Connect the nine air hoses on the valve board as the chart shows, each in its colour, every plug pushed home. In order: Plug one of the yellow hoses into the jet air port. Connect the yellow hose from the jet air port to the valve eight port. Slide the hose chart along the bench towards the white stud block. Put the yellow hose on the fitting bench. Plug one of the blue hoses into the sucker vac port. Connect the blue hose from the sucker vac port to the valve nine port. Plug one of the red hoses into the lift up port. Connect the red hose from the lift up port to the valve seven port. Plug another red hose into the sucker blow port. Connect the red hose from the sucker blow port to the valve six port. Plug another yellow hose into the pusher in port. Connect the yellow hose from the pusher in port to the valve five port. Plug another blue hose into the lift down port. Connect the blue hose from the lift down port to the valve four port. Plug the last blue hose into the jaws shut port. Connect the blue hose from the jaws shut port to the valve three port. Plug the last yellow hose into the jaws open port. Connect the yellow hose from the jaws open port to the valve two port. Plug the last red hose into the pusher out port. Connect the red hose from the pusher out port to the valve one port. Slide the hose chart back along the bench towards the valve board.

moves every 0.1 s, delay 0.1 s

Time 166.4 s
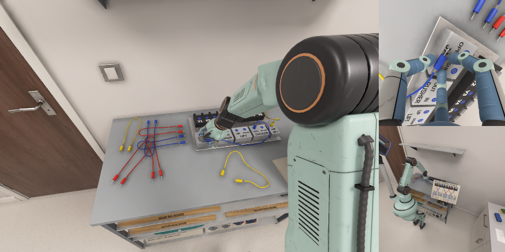C547 R524650367477594526488471595025t500480647i519510647m483510646e546526293

R503502499509493515500t500501500
R503503499511491519500
R503504499513489521500m499500501
R503504499514487523500i499500500
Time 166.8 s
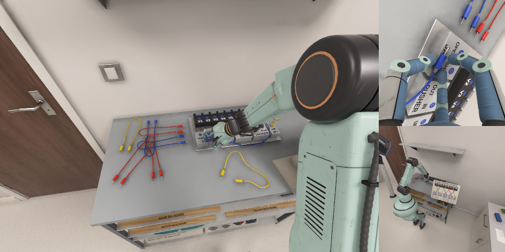C547 R525650366454582535487455589023t500481647i517510647m483511646e552527295

R504504499515485524500m498499501
R504504499515483523500m498498501
R503505498515481522500
R502506498515479521500
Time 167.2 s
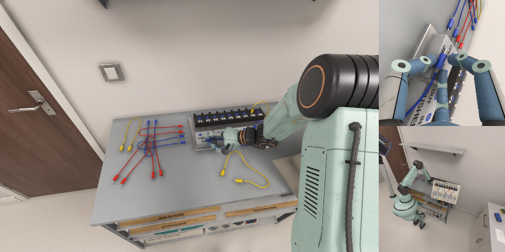C547 R526651366424553536489434574023t500481647i517510647m483511647e563539306

R502506497513481518500m499498500
R502504498507489511500
R500502498
hold
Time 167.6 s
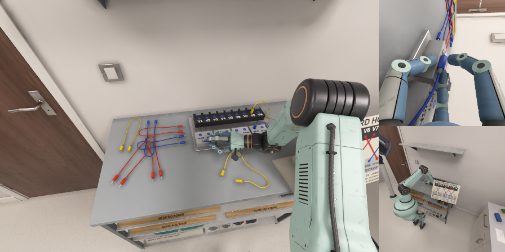C547 R526652365407528524491419558023t500481647i516510647m483510647e571555315

hold
Rt500506500i496497500m505496499
hold
Rt500506500i495497500m505496500
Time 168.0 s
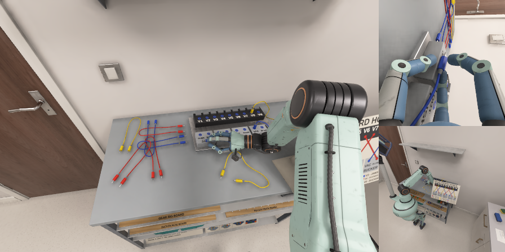C547 R526652365407527523491419558022t500482647i516509647m483511647e571556316

Rt500506500i495497500m505496500
Rt500501500i495497500m505496500
Rt500502499i498499499m502498499
Rt500506497i493496496m507495496
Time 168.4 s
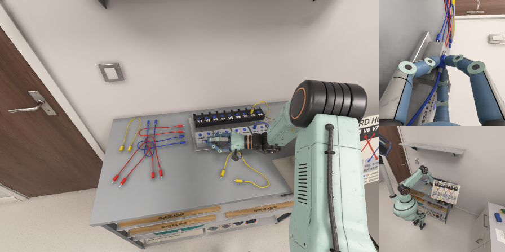C547 R526652365407527523491419558011t500488648i512507648m488508648e571556316

Rt500511494i489494492m511492492
Rt500513493i486492491m515490490
Rm514490491
Rt500509495i490494494m510492494
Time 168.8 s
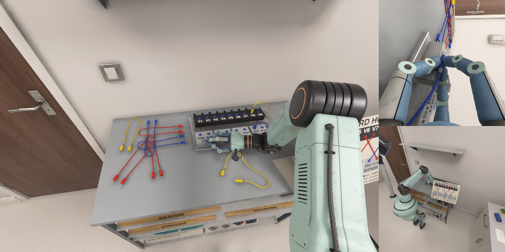C547 R526652365407527523491419558008t500489647i510506646m489508647e571556316

Rt500508496i491495495m509493495
hold
R501493499500498499500
R505473497500494495500
R511456496501490491500
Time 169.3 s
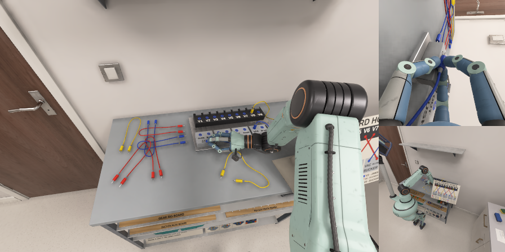C547 R526651365406528522490419558009t500489647i510506646m489508647e571555315

R522453498501487487500t500509496i490494495m510492494
R533459503501486485500t500511495i489493494m511491493
R543470507501486484500t500512494i487492492m513490492
R550480508501487483500
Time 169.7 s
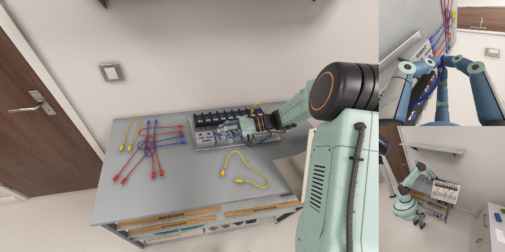C547 R535633364410543507466422553009t500488647i510506646m489507647e571540306

R552488508502489482500
R552492508503490481500
R553494509504491480500
R552496511505492480500
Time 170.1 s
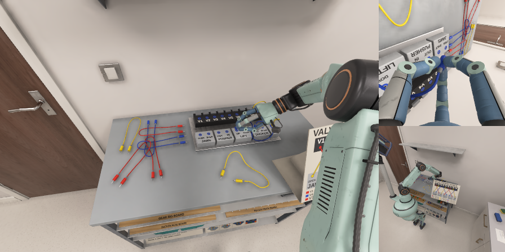C547 R558627367425566494439434543008t500489647i510506646m489507647e575539303

R552498513506493479500
R552499515506493478500
R551499517507494478500
R548501521508496478500
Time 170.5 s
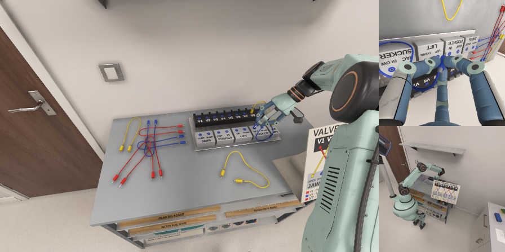C547 R581626372448585493418452530008t500489647i510506646m489507647e578540303

R539505530509497478500
R527509539510497478500
R513513547511497478500
R501516551512498478500
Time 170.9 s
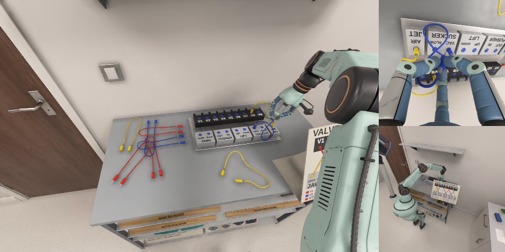C547 R599628384478597503405478521008t500489647i510506646m489507647e578544306

R494519552513499478500
R492521550513500480500
R491526548510500486500
R492526540506499492500
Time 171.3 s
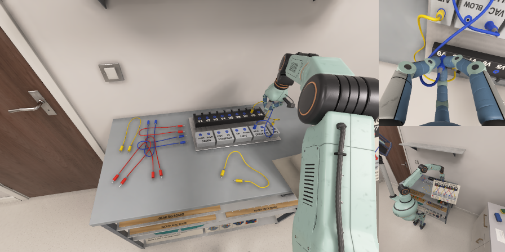C547 R599636406508598519402504517008t500489647i510506646m489507647e571551313

R496518523
hold
Rt500510495i490494494m511493493
R499501500t500509496i491495495m510493494
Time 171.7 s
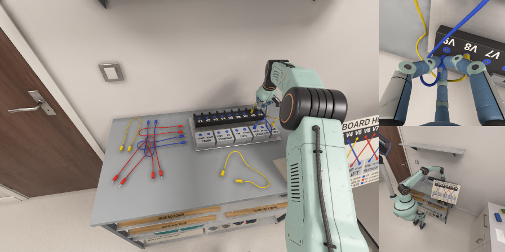C547 R598643417514596524402510517008t500489647i510506646m489507647e569562319

R499501501
hold
hold
R500503500504500501500
